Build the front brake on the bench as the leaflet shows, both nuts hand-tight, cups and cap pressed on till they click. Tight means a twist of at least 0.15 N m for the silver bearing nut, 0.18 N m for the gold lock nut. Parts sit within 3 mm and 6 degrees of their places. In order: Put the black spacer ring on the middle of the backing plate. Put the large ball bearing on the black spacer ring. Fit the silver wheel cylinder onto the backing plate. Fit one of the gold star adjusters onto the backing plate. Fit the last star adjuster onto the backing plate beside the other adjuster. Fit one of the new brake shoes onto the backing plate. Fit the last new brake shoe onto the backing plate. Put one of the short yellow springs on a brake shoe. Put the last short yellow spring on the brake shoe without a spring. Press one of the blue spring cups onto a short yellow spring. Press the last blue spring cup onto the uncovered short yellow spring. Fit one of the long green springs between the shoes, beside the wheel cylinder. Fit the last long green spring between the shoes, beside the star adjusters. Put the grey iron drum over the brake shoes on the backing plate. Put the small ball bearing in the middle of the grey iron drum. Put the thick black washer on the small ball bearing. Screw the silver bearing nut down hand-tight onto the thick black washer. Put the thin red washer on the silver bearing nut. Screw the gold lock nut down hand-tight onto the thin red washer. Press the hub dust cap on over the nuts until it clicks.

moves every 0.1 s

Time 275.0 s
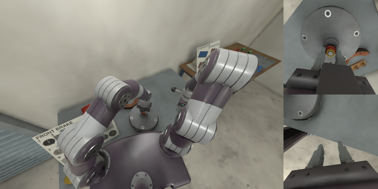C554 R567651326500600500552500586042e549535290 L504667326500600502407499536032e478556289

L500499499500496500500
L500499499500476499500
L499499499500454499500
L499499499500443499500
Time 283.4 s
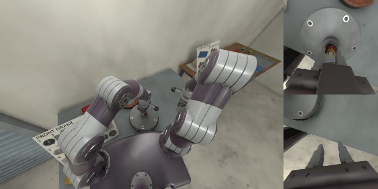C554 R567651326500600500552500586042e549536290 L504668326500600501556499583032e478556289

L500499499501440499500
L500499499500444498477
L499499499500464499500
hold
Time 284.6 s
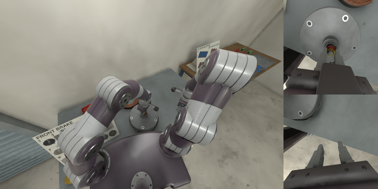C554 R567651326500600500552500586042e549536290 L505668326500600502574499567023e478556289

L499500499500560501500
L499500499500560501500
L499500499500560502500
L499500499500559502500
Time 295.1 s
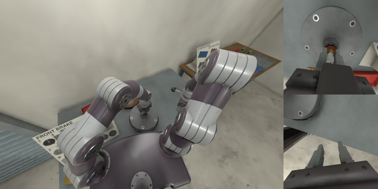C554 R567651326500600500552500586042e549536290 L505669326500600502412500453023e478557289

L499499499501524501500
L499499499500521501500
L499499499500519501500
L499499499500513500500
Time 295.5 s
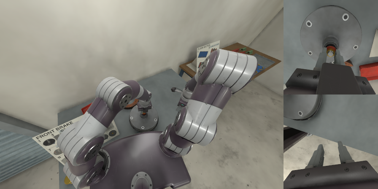C554 R567651326500600500552500586042e549536290 L504668326499600502402499482025e478557289

hold
hold
hold
L499499498500501500515
L499499498500501500508
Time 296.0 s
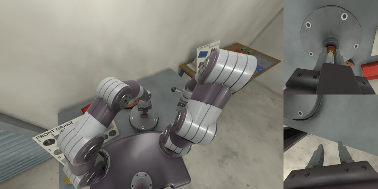C554 R567651326500600500552500586042e549536290 L504668326499600502401500486033e478557289

hold
L500500499
L500497499
L499493499
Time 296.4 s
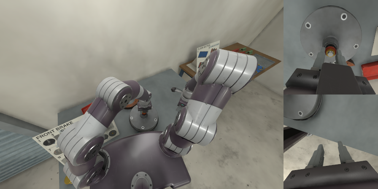C554 R567651326500600500552500586042e549536290 L505668326499600502401500487033e478557289

L499485499
L499476499
L499477499
L499488498
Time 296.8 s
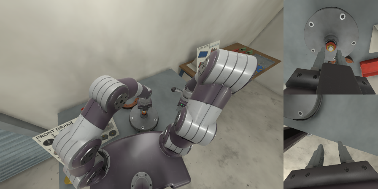C554 R567651326500600500552500586042e549536290 L504660326500600502401500487033e476552286

hold
hold
hold
hold
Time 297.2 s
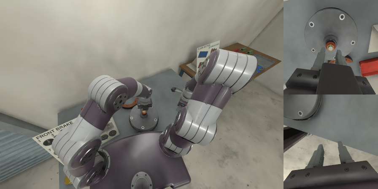C554 R567651326500600500552500586042e549536290 L505660326499600502401500487033e476552286

L482494495500494499500
L465488492499488499500
L452484489499484499500
L448483488500483500500
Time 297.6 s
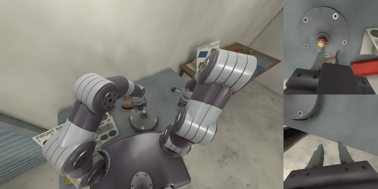C554 R567651326500600500552500586042e549536290 L493656324501600501404501473033e468547282

L447483487500482500500
L447483487499482501505
L446483487499482501500
L445483488500482501504
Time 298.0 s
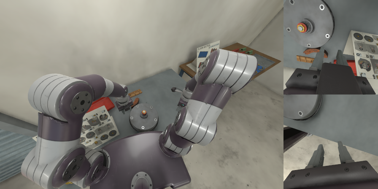C554 R567651326500600500552500586042e550536290 L474650320501600501412502452038e456540274

L446483488500482501500
L445482487499482502504
L446482487499482502500
L446483488499482502505
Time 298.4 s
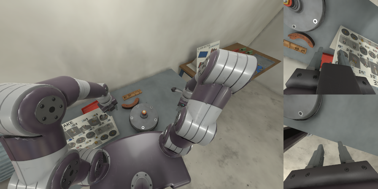C554 R567651326500600500552500586042e550536290 L452643316501600501428502431046e447535265

Re500500499 L446483487499482501500e487491486
L446482488500482501504
L445483487499482502500
L446484487499483502505
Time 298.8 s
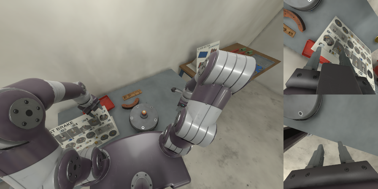C554 R567651326500600500552500586042e550536290 L430636311501600502448502415055e442533259

L447487483499482502500
L449493478499482502504
L455504470499482501500
L464515463499482501504
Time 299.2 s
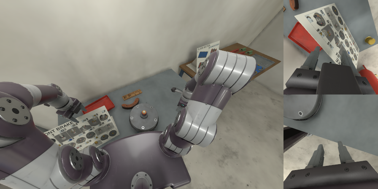C554 R567651326500600500552500586042e550536290 L406633302501600501475501403064e438533257

L475525458499482502500
L483531456499482502503
L488533455499482501500
L490534455499482501500
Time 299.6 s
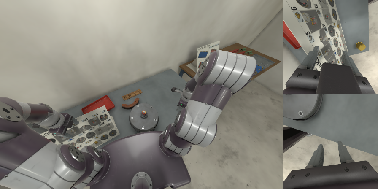C554 R567651326500600500552500586042e550536290 L398645285501600501501501400071e433534255

L490535455499482501500
L489535455499482501500
L489534455499482501500
L490534456498483501500
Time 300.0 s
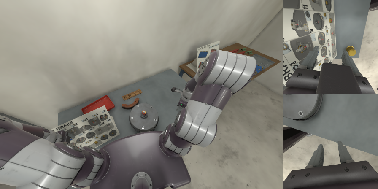C554 R567651326500600500552500586042e550536290 L394658269501600501523501403071e422539254

L490535455498482501500
L490535455499482501500
L490534455499482501500
L490534455498482501500
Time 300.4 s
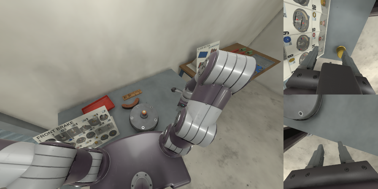C554 R567651326500600500552500586042e550536290 L390674249501600501550500414071e407549247

Re500500499 L490534454499482501500e465529467
L491533455499482500500e472530464
Re500499501 L491529460500484501500e492517479
Re501498501 L492523467500487501500e495524473
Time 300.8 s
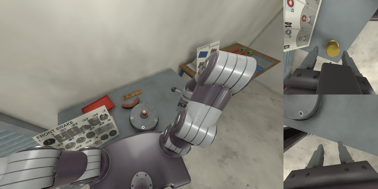C554 R568650326500600500552500586042e550536290 L386688232501600500570500429071e395561233

L495512480500493501500
hold
hold
hold
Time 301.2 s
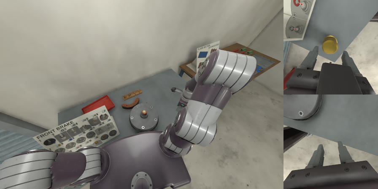C554 R567651326500600500552500586042e550536291 L385692227500600500575500433071e393565229

hold
hold
L500500500500499500500
L500500501
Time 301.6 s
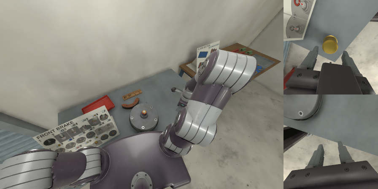C554 R567651326500600500552500586042e550536291 L385692227500600500575500434071e393565229

hold
L501499501
hold
hold
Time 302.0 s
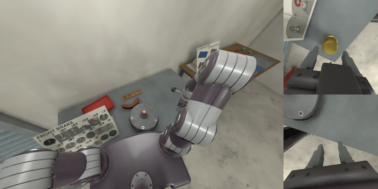C554 R567651326500600500552500586042e550536291 L385692227500600500575500434071e393565229

Re501500500 L500509501e503510502
Re500500501 L500519502e503520503
Re500500501 L501524502e502525502
Re500500502 L500522502e501522502
